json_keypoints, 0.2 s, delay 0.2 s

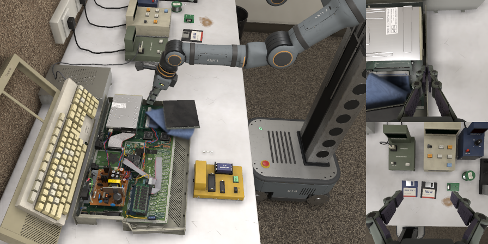R 569 -218 214, 35 0 -94, 0 -100 0, 106. L 688 231 45, 36 -1 -93, -1 -100 1, 3. Camera 566 1093 926, 0 -65 -76, -100 -5 4
{"right": {"points": [527.3, -218.4, 326.7, 569.3, -155.0, 214.5, 569.3, -281.0, 214.0]}, "left": {"points": [645.0, 232.3, 156.7, 688.3, 219.6, 44.9, 688.6, 242.4, 44.7]}}

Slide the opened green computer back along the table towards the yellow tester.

{"right": {"points": [525.9, -218.5, 327.5, 568.0, -155.1, 215.3, 568.0, -281.1, 214.9]}, "left": {"points": [646.6, 261.7, 155.8, 691.5, 252.0, 44.5, 691.6, 272.0, 44.6]}}
